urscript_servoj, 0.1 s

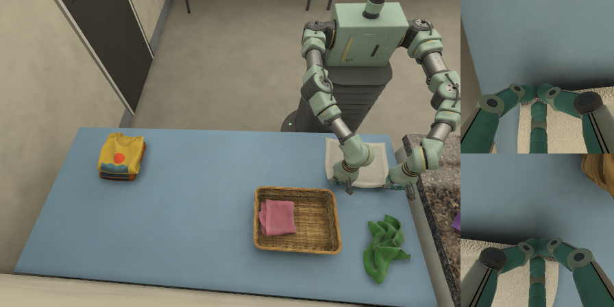R joints 97 8 -118 48 -93 89 -49, 652 -110 840, 1 0 -100, -53 -85 0, 0, tips 0 -5 147, 5 4 147, -12 7 146. L joints 92 7 -105 43 -108 97 -55, 659 98 840, 1 0 -100, 49 -87 1, 3, tips 0 9 146, 6 -6 148, -10 -3 145. Torso joints 281. Base. Camera 1094 -461 1835, -49 -10 -87, -8 99 -7
servoj([1.6982, 0.1454, -2.0544, 0.8423, -1.6289, 1.5593, -0.8606]) # right
rq_move(254) # right
set_thumb([0.000, -0.005, 0.147]) # right
set_index([0.005, 0.004, 0.147]) # right
set_middle([-0.012, 0.007, 0.146]) # right
servoj([1.6127, 0.1219, -1.8266, 0.7495, -1.8833, 1.7008, -0.9659]) # left
rq_move(250) # left
set_thumb([0.000, 0.009, 0.146]) # left
set_index([0.006, -0.006, 0.148]) # left
set_middle([-0.010, -0.003, 0.145]) # left
set_torso([0.281])
set_base([0.000, 0.000, 0.0000])

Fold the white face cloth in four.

servoj([1.7853, 0.2341, -2.0438, 1.1010, -1.6702, 1.5010, -0.6751]) # right
rq_move(174) # right
set_thumb([0.000, 0.027, 0.122]) # right
set_index([-0.032, -0.019, 0.108]) # right
set_middle([0.023, -0.014, 0.114]) # right
servoj([1.6772, 0.2381, -1.8069, 1.0422, -1.9194, 1.6688, -0.7749]) # left
rq_move(177) # left
set_thumb([0.000, -0.023, 0.123]) # left
set_index([-0.032, 0.018, 0.107]) # left
set_middle([0.026, 0.015, 0.112]) # left
set_base([0.000, 0.000, 0.0002])
